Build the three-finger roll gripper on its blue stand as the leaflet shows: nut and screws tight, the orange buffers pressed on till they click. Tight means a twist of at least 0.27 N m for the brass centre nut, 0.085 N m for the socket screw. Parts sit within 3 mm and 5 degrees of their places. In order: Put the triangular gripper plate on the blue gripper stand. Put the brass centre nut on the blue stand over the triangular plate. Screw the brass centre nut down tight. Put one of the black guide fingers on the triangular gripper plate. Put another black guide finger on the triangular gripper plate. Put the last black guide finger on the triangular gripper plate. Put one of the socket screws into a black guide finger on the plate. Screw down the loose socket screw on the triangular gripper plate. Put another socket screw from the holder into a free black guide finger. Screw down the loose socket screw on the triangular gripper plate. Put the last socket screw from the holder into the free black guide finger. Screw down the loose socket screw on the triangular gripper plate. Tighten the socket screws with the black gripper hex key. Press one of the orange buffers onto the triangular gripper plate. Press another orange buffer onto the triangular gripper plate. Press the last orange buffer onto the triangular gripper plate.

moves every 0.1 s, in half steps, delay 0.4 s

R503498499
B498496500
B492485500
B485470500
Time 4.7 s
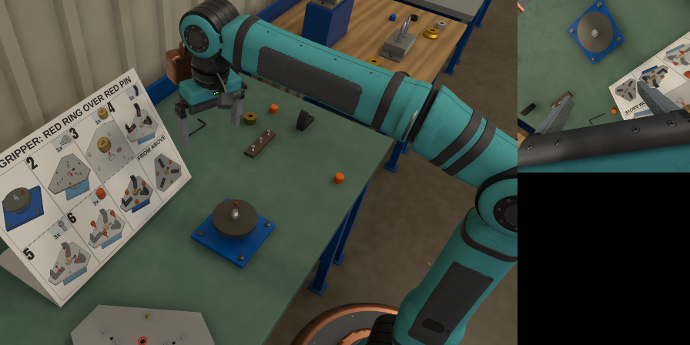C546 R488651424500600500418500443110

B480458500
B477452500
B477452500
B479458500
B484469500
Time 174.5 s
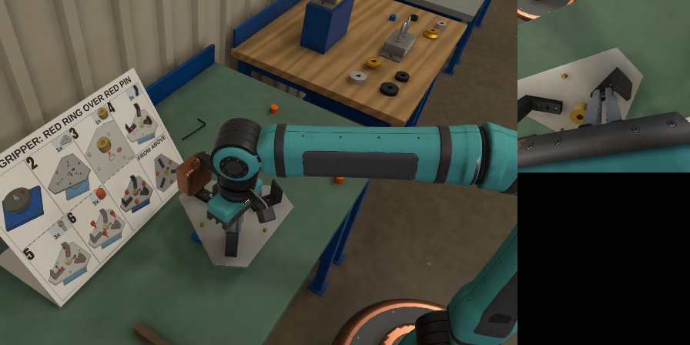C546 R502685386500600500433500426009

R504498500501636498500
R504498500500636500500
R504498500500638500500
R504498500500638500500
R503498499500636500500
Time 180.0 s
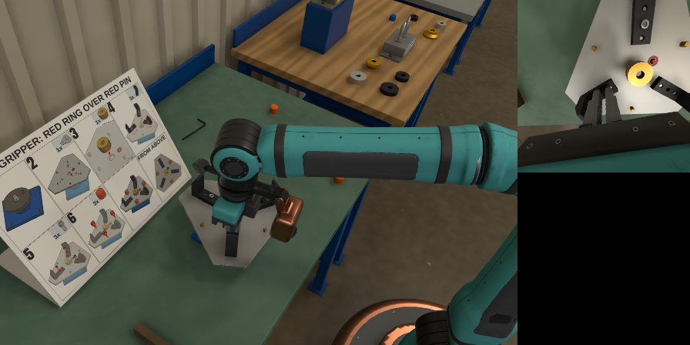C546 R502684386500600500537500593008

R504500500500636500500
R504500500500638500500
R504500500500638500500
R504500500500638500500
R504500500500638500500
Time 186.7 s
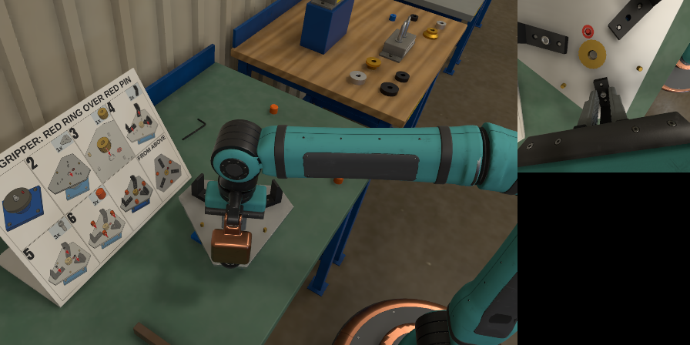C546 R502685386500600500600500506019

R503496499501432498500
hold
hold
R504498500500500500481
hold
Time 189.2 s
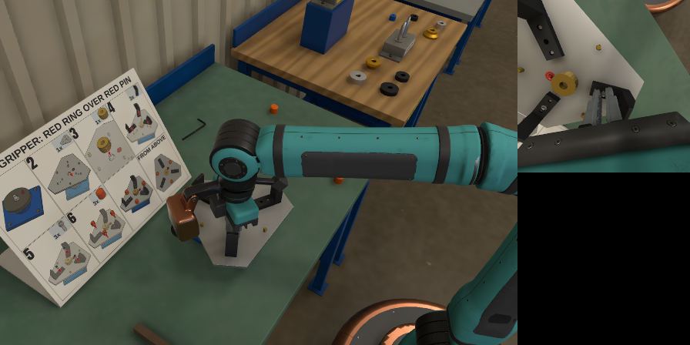C546 R502685386500600500534500406009

R504498500501638498500
R504498500501638498500
R504498500501638498500
R504498500501638498500
R504498500501638498500
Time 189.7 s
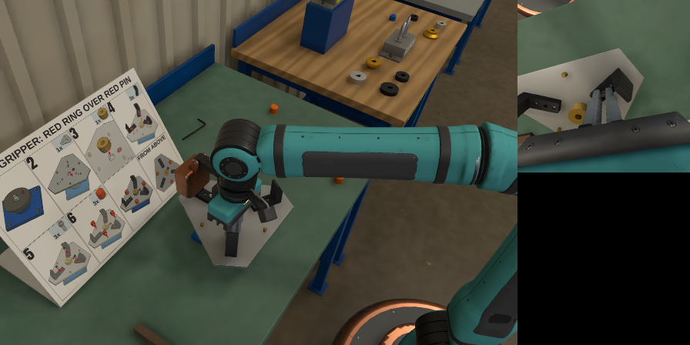C546 R502685386500600500444500417009

R504498500501638498500
R504498500500636500500
R504498500500636500500
R503498499500636500500
R503498499500638500500
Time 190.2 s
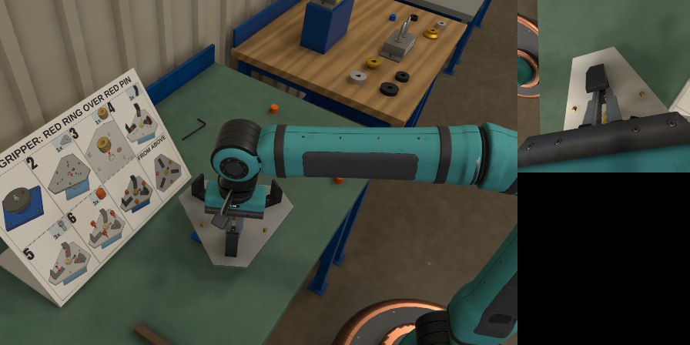C546 R502685386500600500401500517009

R503498499500612500500
R503498499500568500500
hold
hold
hold
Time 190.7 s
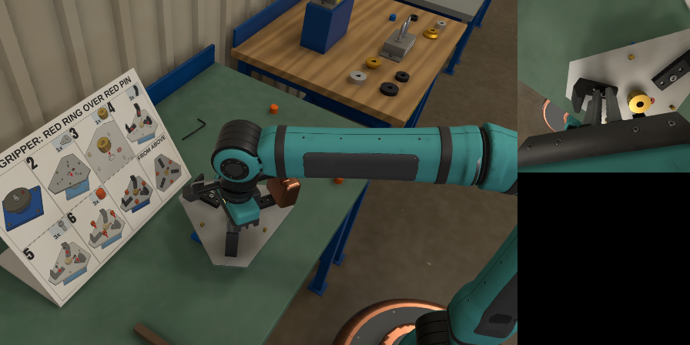C546 R502685386500600500465499594009

hold
R503498499500500500514
R503498499500500500510
hold
hold
R502496501500474500500
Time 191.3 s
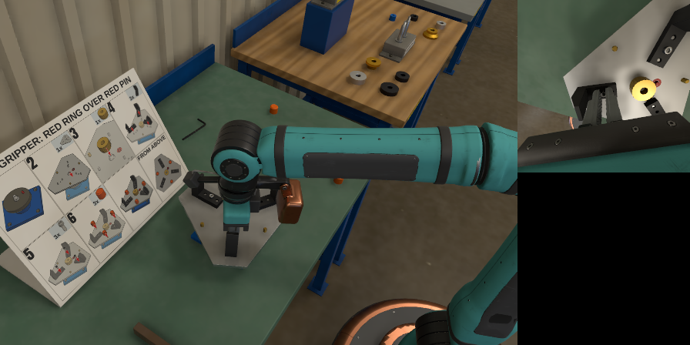C546 R502685386500600501494499600009

R502496501500430500500
R503496499500390500500
R504498500500370500500
R504498500500364500500
R503498499500364500500
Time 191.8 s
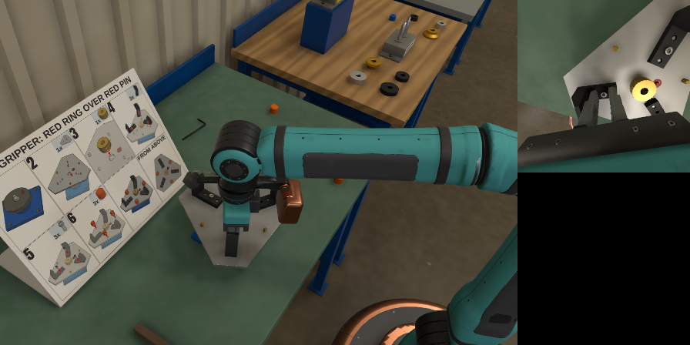C546 R502685386500600501494499600019

R503498499500364500500
R503496499500364500500
R503496499500364500500
R503496499500364500500
R502498501500362500500
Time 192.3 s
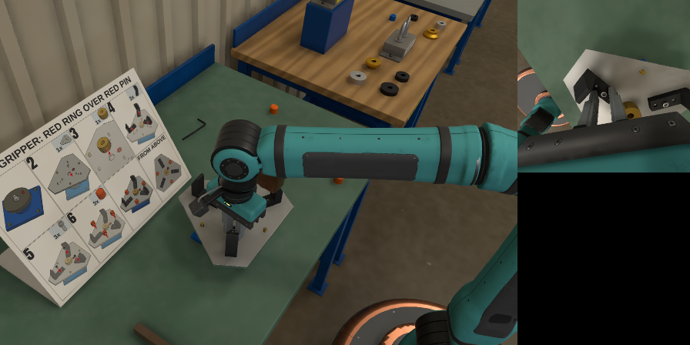C546 R502685386500600500415500553019

R504498502500362500500
R504498502499364502500
R503496499499364502500
R503496499499364502500
R503498499500364500500
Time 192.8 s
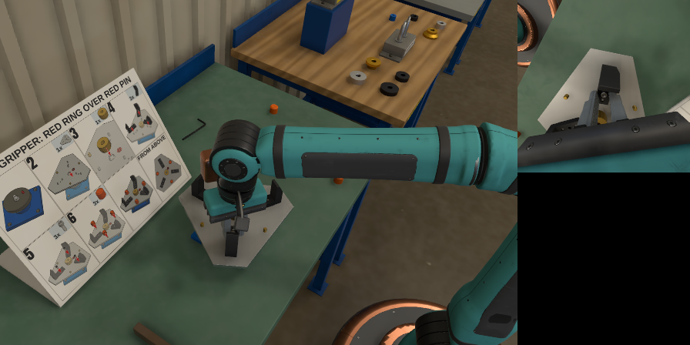C546 R502685386501600500412501453019

R503498499500364500500
R503498499500364500500
R502498501498362499500
R502498501498362499500
R502498501498364499500
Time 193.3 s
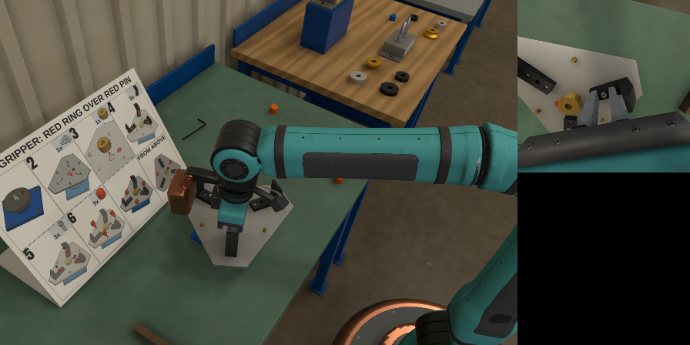C546 R502685386500600501496501400019

R503496499500364500500
R503496499500364500500
R503496499500362500500
R503498499500364500500
R503498499500364500500
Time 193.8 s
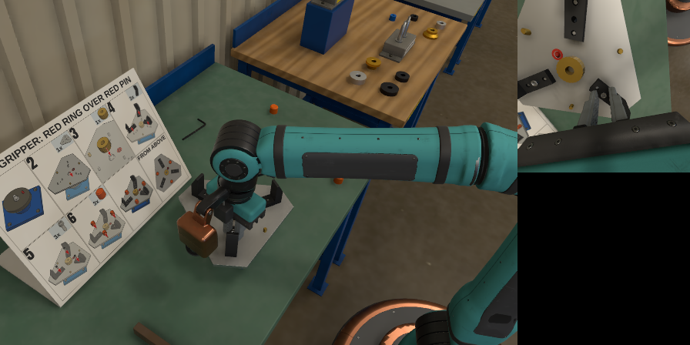C546 R502685386500600500578500438019

R503498499501364498500
R502498501501362498500
R502498501501388498500
R502496501500432500500
R503496499
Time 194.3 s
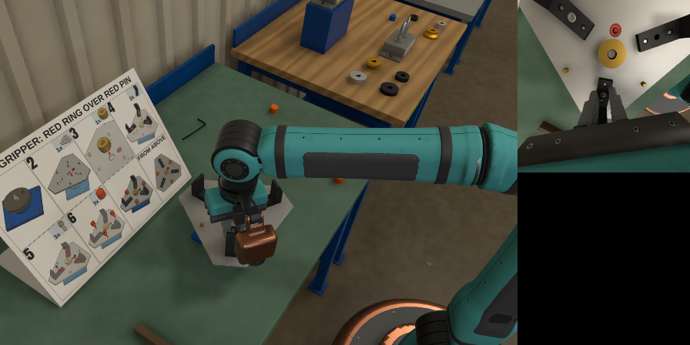C546 R502685386500600500589500546019

hold
R503498499500500500481
hold
hold
hold
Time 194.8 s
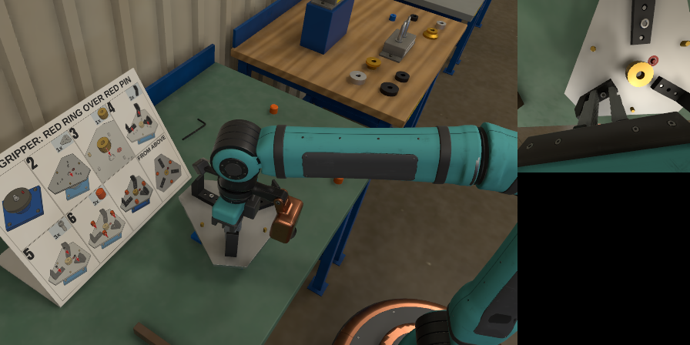C546 R502685386500600500537500593019

R504498500500526500500
R504498500500570500500
R504498500500610500500
R504498500500630500500
R504498500500636500500
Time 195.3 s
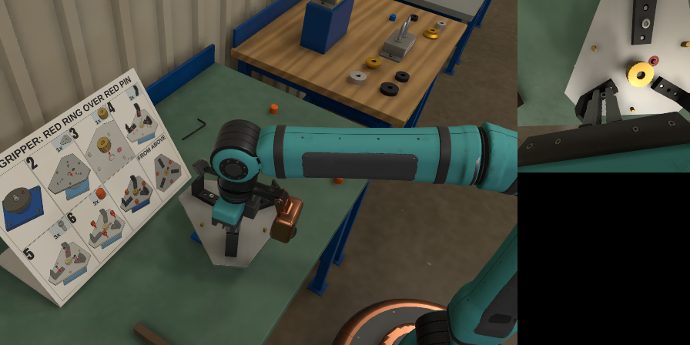C546 R502685386500600500537500593008

R504498502500638500500
R504498502500638500500
R504498502502638501500
R504498502502636501500
R504498500502636501500
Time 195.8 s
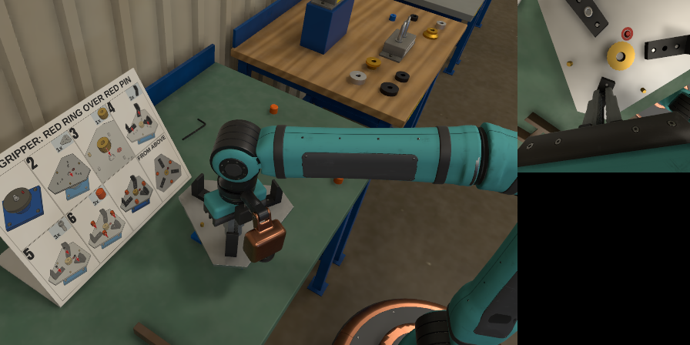C546 R502685386500600500585500552008

R504498500502638501500
R504498500502638501500
R504498500502638501500
R504498500502638501500
R504498500502638501500
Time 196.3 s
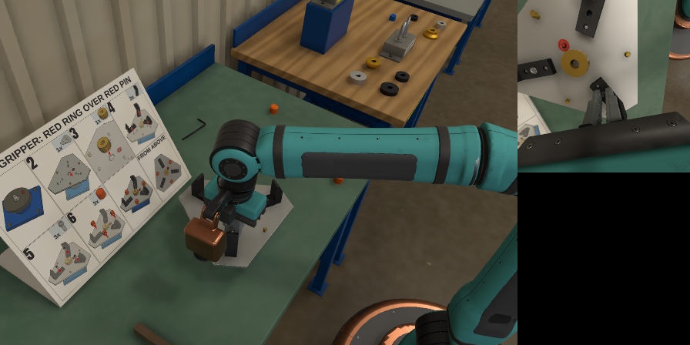C546 R502685386500600500583500444008

R504498500500638500500
R504498500500638500500
R504498500500638500500
R504498500500638500500
R504498500501638498500
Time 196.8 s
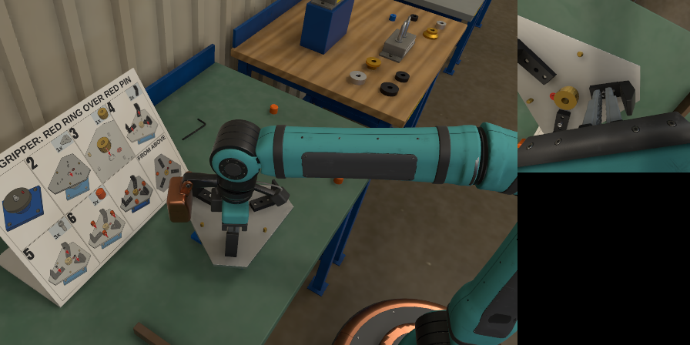C546 R502685386500600500493500400008

R504498500501636498500
R504498500501636498500
R504498500501636498500
R504498500500638500500
R504498500500638500500
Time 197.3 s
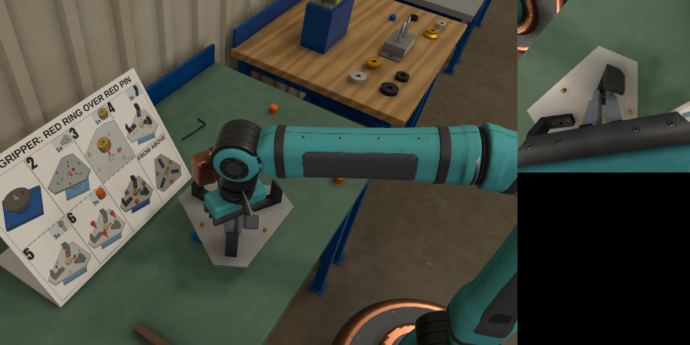C546 R502685386500600500415499447008

R504498500500636500500
R504498500501636498500
R504498500500636500500
R503498499500612500500
R503498499498568499500
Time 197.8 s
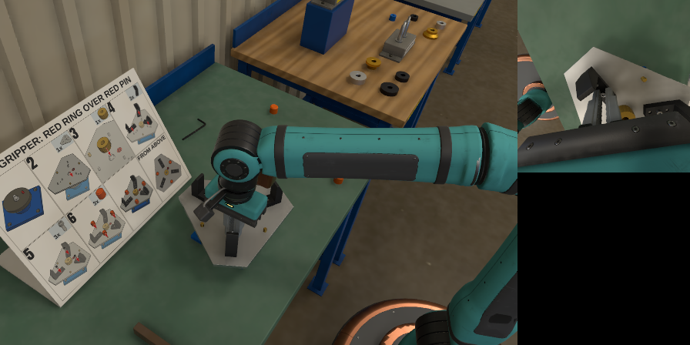C546 R502685386499600500417499556008

hold
hold
hold
hold
R504498500500500500515
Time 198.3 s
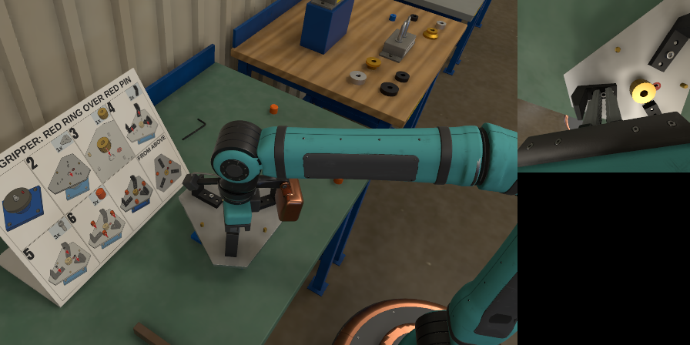C546 R502685386500600501492499600008

R504498500500500500511
hold
hold
R502496501500478500500
R502496501500438500500
R503498499500402500500
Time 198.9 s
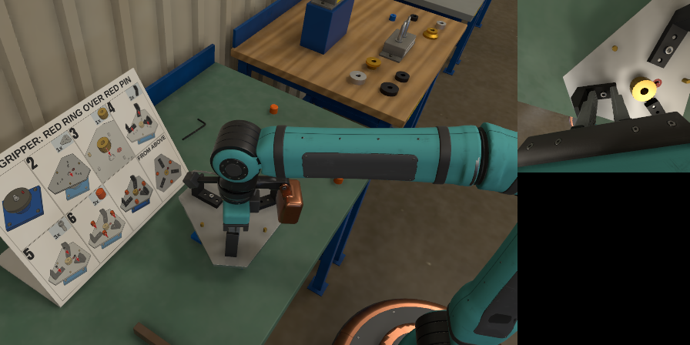C546 R503685386500600500495500600023

R503498499500384500500
R503498499500380500500
R503496499500380500500
R503496499500378500500
R503496499499378502500
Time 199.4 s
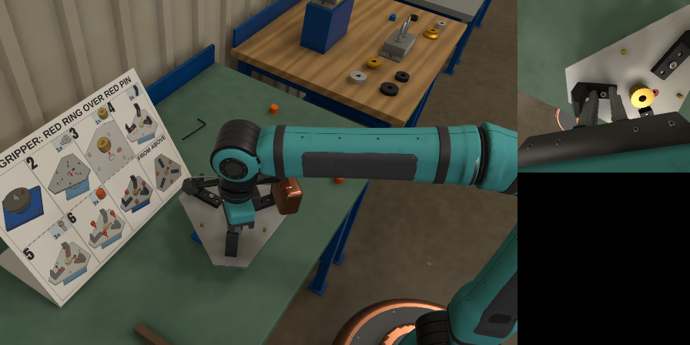C546 R502685386501600500465500594019

R503498499499378502500
R503498499499380502500
R503498499500380500500
R502498501500378500500
R502498501500378500500
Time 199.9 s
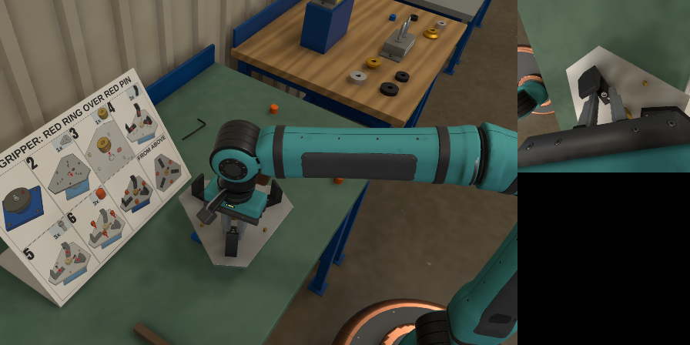C546 R502685386501600500407501538019

R502496501499378502500
R503496499499380502500
R504496500499380502500
R504498500500402500500
R503498499500440500500
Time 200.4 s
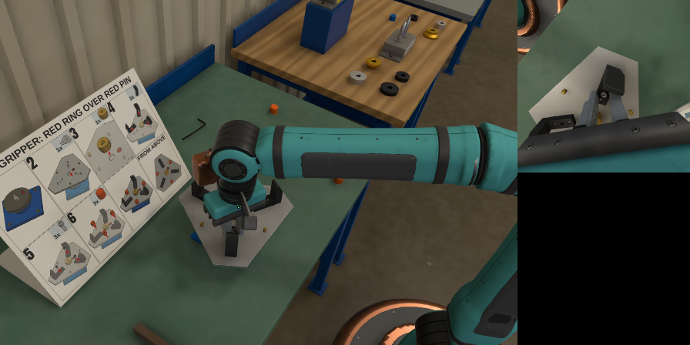C546 R502686386501600500420501441019

hold
hold
R502496501500500500493
hold
R503498499500500500494
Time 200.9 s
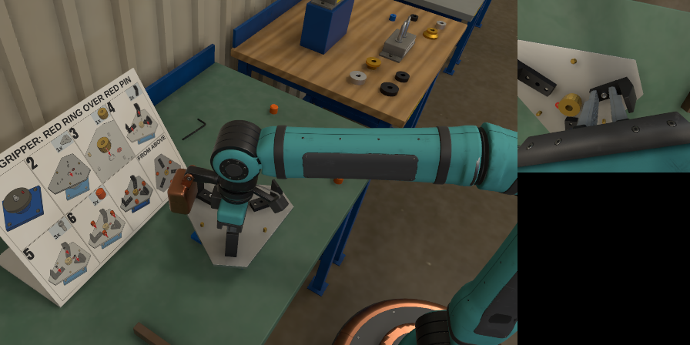C546 R502685386500600500486500401019

R504498500500500500496
R504498500500500500497
hold
R504498500500522500500
R504498500500562500497
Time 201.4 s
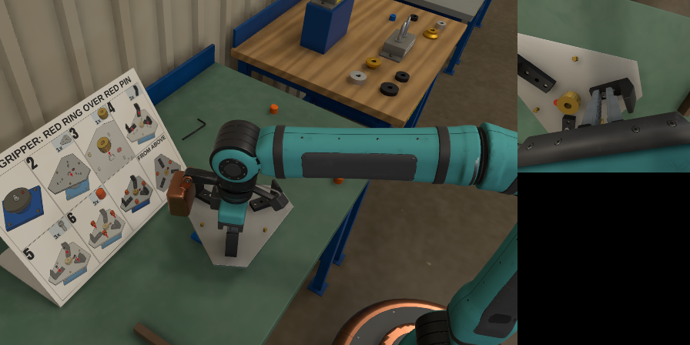C546 R502685386501600500488500401010

R504498500500598500500
R504498500500616500500
R504498500502622501500
R504498500502624501500
R504498500500624500500
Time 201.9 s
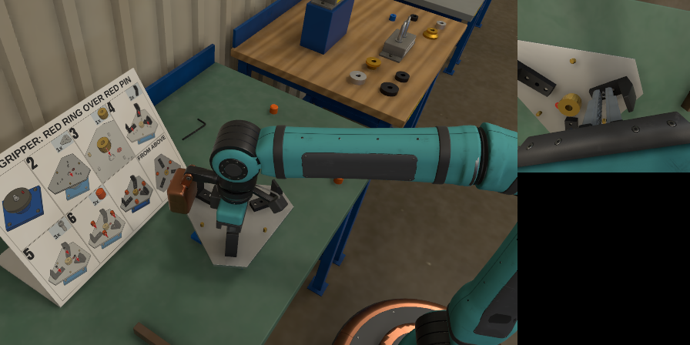C546 R502685386500600500476500403008

R504498500500622500500
R504498500501622498500
R504498500501622498500
R504498500501622498500
R504498500500622500500
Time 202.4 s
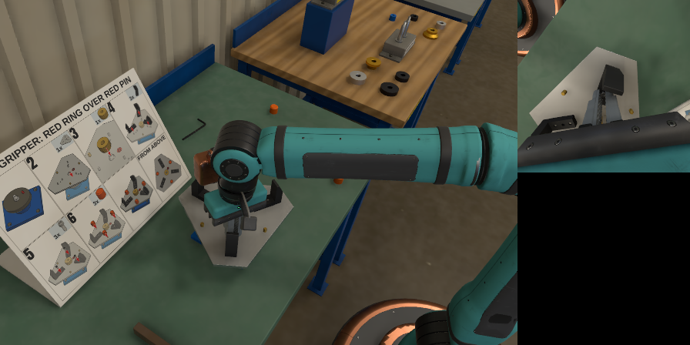C546 R502685386500600500413500451008

R504498500500624500500
R504498500500624500500
R504498500501624498500
R504498500499622497500
R504498500498600499504
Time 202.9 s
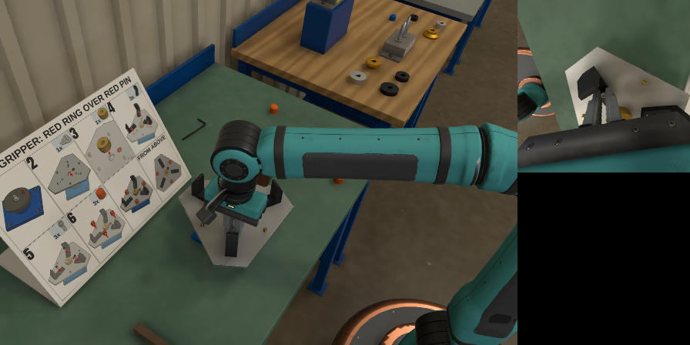C546 R502685386500600500408500540008

R503498499498560499500
R503498499500526500500
hold
hold
hold
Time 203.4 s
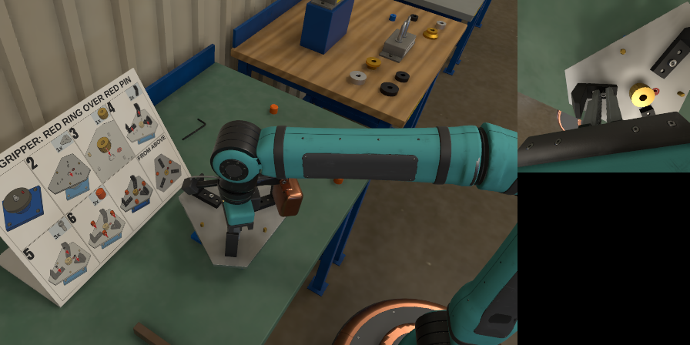C546 R502685386500600500483500599009

hold
hold
R503498499500500500514
R503498499500500500510
hold
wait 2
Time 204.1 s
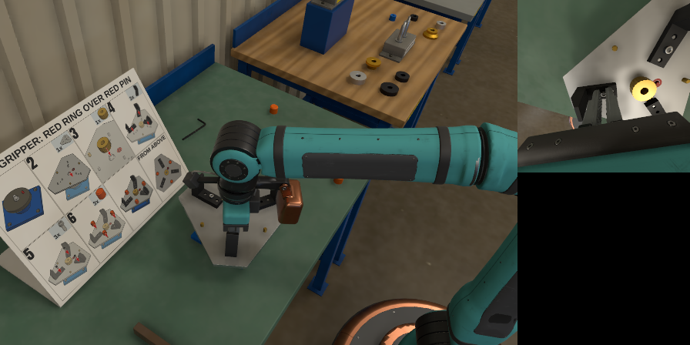C546 R502685386500600500495500600009

hold
R502470501
R503442503499496502500
R507414525499486502500
R515406552500470500507
R523418592500446500500
R529438623500424500500
R533462644502408501500
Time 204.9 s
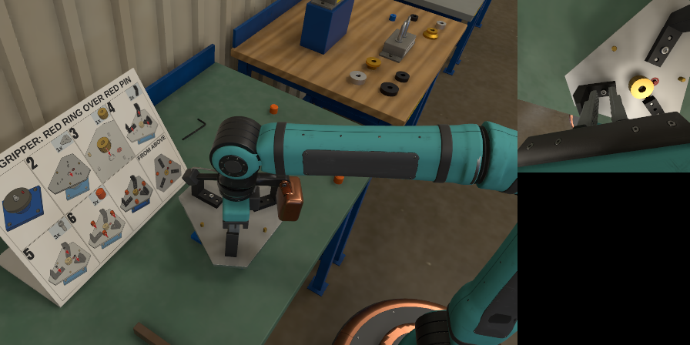C546 R502682386500600500494500600019

R534478653502400501500
R535490655502398501500
R535500655502396501500
R535510655502396501500
R535518655504396502500
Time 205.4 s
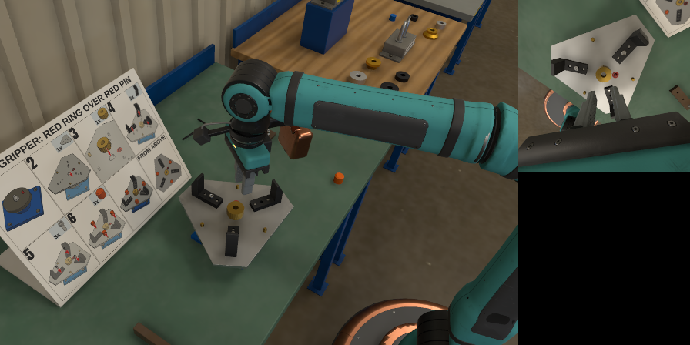C546 R507666406500600500454500589026

R536528654504398502500
R537536652504398502500
R536546649503402499500
R533556646503404499500
R531570639503412499500
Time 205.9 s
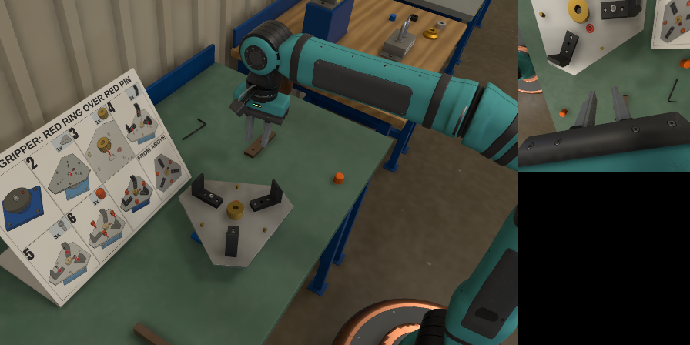C546 R513666440499600499404500530026

R530578627502420501500
R525582601502438501500
R518580572502456501500
R510572539
R505560515
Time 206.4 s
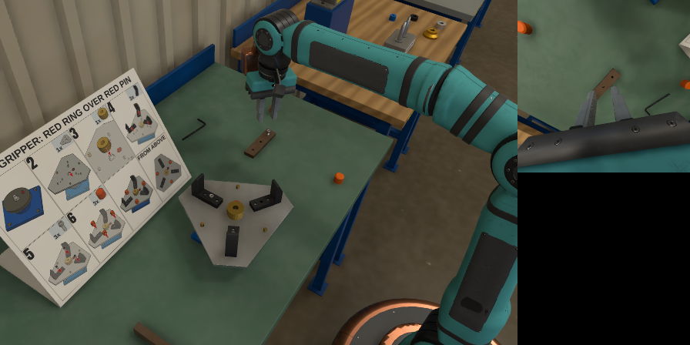C546 R520677472500600499409499458026

R503538503502498501500
hold
hold
hold
R503504497
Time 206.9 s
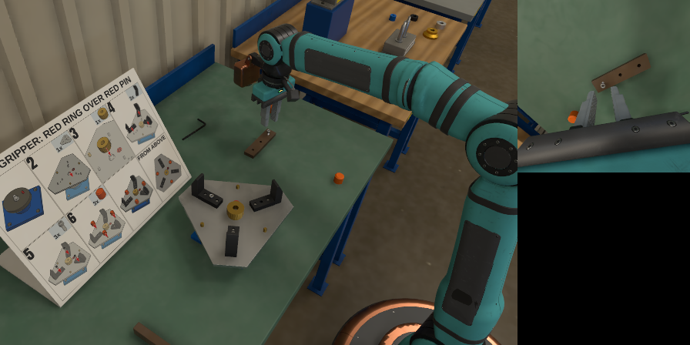C546 R523692487500600499427499432026

R503512497501500498500
R503518497
R501518498
R501516498
R503514499
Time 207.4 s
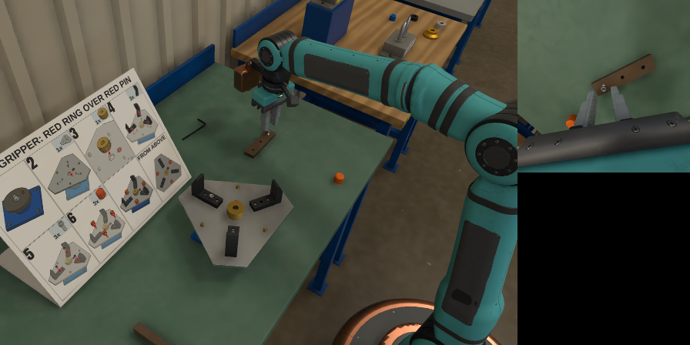C546 R524696487499600500427499432026

hold
R503502499
hold
R501498498500500500474
hold
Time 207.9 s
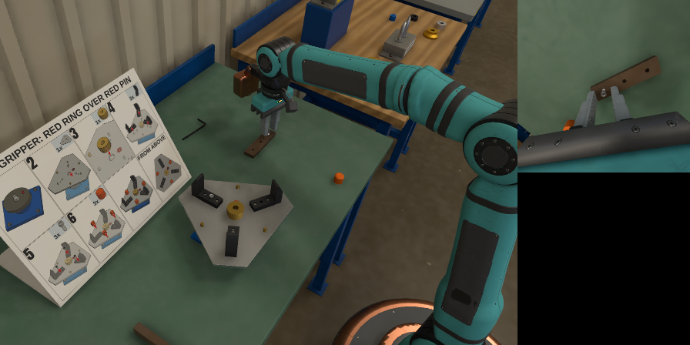C546 R524701487500600500427500432026

hold
hold
R503492499
R503482499
R503468499
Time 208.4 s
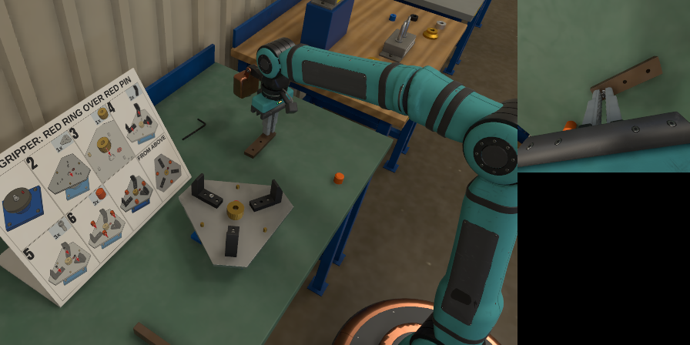C546 R524701487500600500427500432009

R501454498
R501458498
R501472498
hold
hold
hold
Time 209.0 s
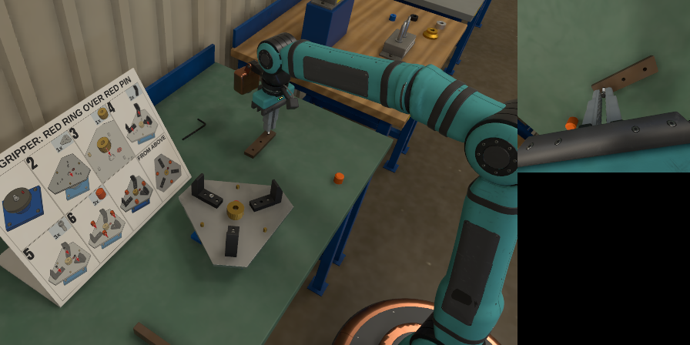C546 R524697487500600500427500432009

R499482476500474500500
R497466451500446500500
R495444422502412501500
R495430409500392500500
R493424402500380500500
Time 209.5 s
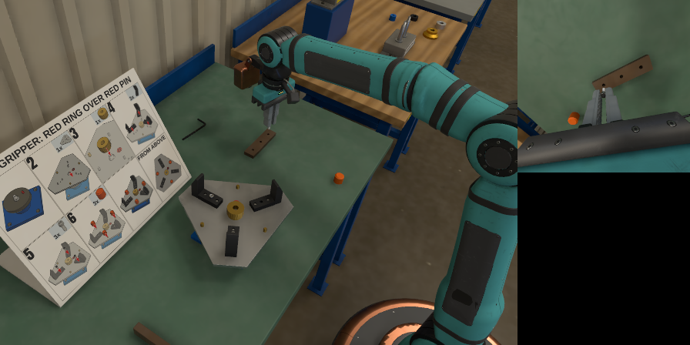C546 R524694486500600500427500432009

R491422401498376499500
R493424402497376501500
R493426402498376499500
R492430404498376499500
R493436402498374499500
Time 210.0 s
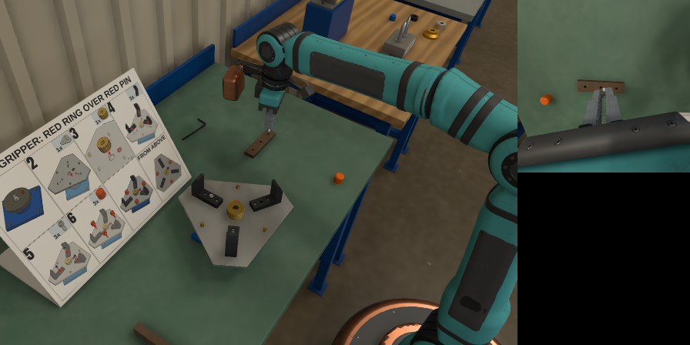C546 R522683471500600501482501402009

R494442404498374499500
R494448404498374499500
R493458402498376499500
R491468401498376499500
R493482402498374499500
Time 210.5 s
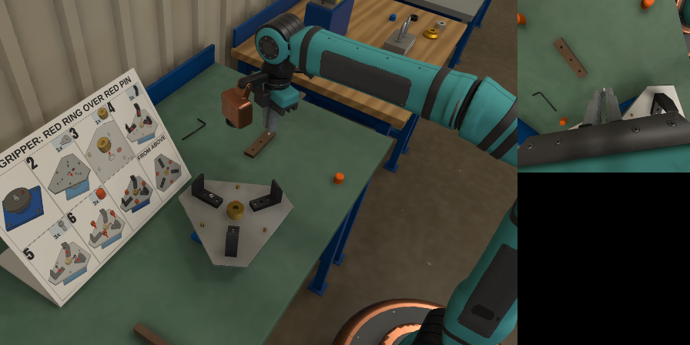C546 R520667450500600501570501428009

R493500402500374500500
R493530402500378500500
R492556404500386500500
R495576424498410499500
R497582449498440499500
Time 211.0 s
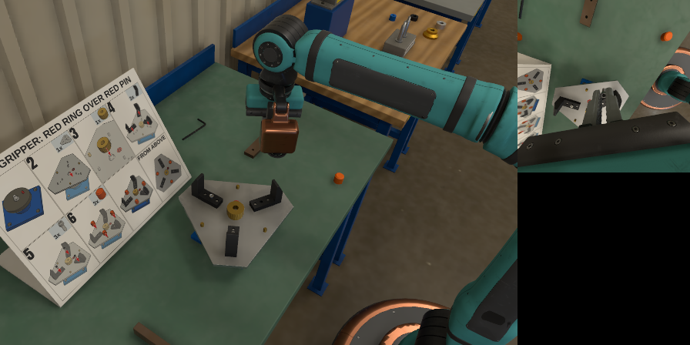C546 R518659429500600501599500516009

R500574474498468499500
R503560488
R502536494
R503516499
hold
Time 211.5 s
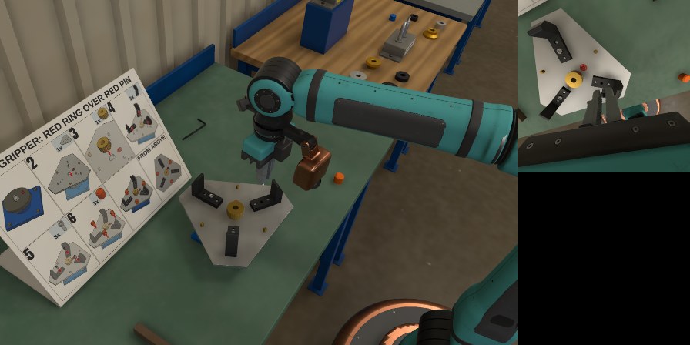C546 R517671411500600501560500580009

hold
hold
R503498499
R504500500
R504504500
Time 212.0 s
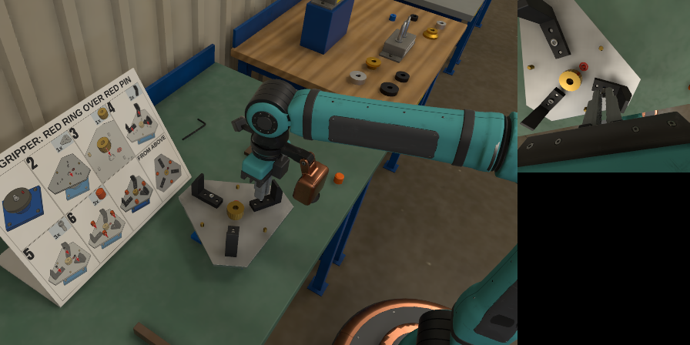C546 R517680409500600500555500584009

R504506500
R504510500
R503510499
R503510499
R503510499
R503510499
R503510499
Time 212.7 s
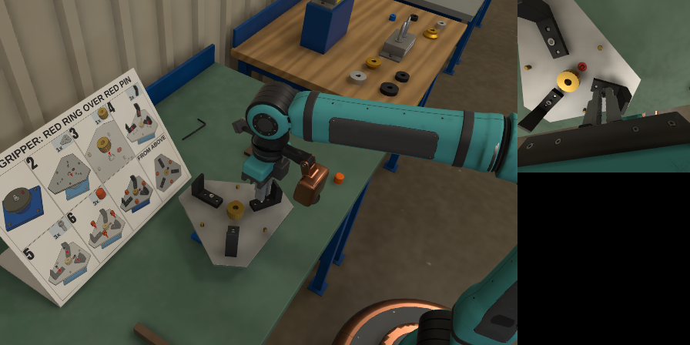C546 R517681410500600500555500584009

R503510499
hold
R503498499
hold
hold
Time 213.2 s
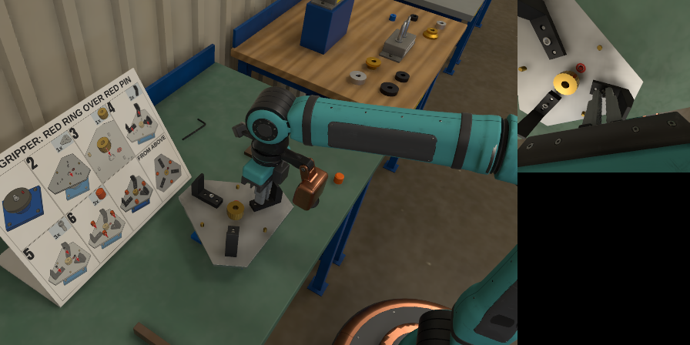C546 R517684409500600500555500584009

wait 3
R503498499500546500500
R503498499500592500500
R503498499500626500500
R503498499499634502500
R503498499499636502500
R503498499499636502500
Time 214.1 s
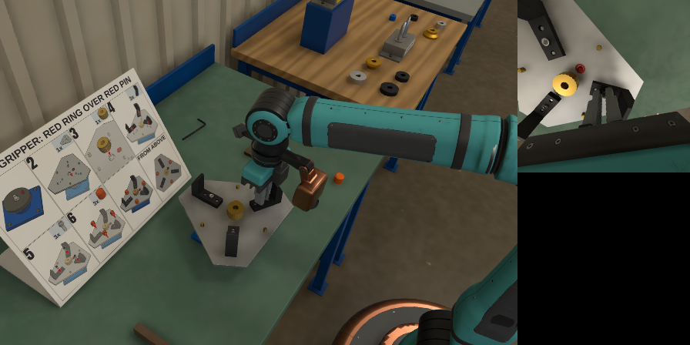C546 R517684410500600500556500583009

R503498499499636502500
R503498499499636502500
R503498499499638502500
R503498499500638500500
R503498499502636501500
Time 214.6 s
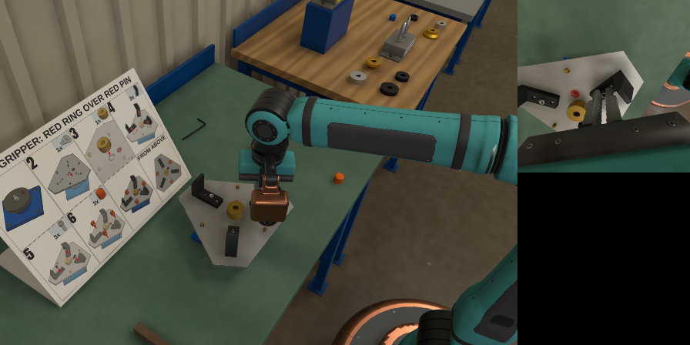C546 R517684410500600500600500493009

R503498499502636501500
R503498499501636503500
R503498499499636502500
R503498499500636500500
R503498499500636500500
